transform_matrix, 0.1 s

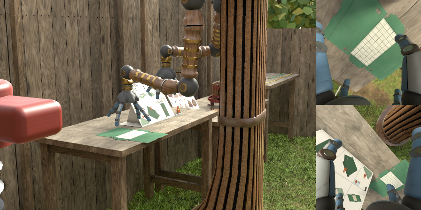R 446 -193 203, 0 1 -100, 8 100 1, 195, tips 0 -110 179, 143 0 160, 0 109 179, -143 0 160. L 518 176 99, 0 0 -100, -9 -100 0, 195, tips 0 110 179, 146 0 158, 0 -110 179, -146 0 158. Base. Camera -731 2265 615, 44 -88 -17, -89 -45 -1
right matrix: -0.996 0.085 0.002 0.446 0.085 0.996 0.006 -0.193 -0.002 0.006 -1.000 0.203; gripper: 0.195; thumb: 0.000 -0.110 0.179; index: 0.143 0.000 0.160; middle: 0.000 0.109 0.179; ring: -0.143 0.000 0.160
left matrix: 0.996 -0.090 0.001 0.518 -0.090 -0.996 0.002 0.176 0.001 -0.002 -1.000 0.099; gripper: 0.195; thumb: 0.000 0.110 0.179; index: 0.146 0.000 0.158; middle: 0.000 -0.110 0.179; ring: -0.146 0.000 0.158
base: 0.000 0.000 0.000

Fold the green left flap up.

right matrix: -0.996 0.085 0.002 0.445 0.085 0.996 0.006 -0.190 -0.002 0.006 -1.000 0.203; thumb: 0.000 -0.107 0.179; index: 0.146 0.000 0.157; middle: 0.000 0.107 0.179; ring: -0.146 0.000 0.157
left matrix: 0.996 -0.090 0.001 0.519 -0.090 -0.996 0.002 0.177 0.001 -0.002 -1.000 0.099; thumb: 0.000 0.107 0.179; middle: 0.000 -0.107 0.179
